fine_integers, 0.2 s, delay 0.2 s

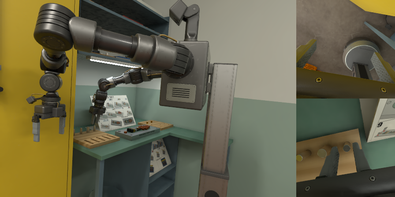R 711 -216 90, 25 -7 -97, -28 -96 0, 29. L 519 363 170, 0 0 -100, 0 -100 0, 110. Base. Camera -79 934 409, 32 -94 -9, -94 -33 8
71116,-21614,9028,30471,-4384,3986,2855,51935,36254,16977,31393,7,12,11000,0,0,0

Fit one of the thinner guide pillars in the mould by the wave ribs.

71107,-21646,6379,30471,-4389,3987,2855,51920,36204,17003,31397,6,18,11000,0,-4,-3
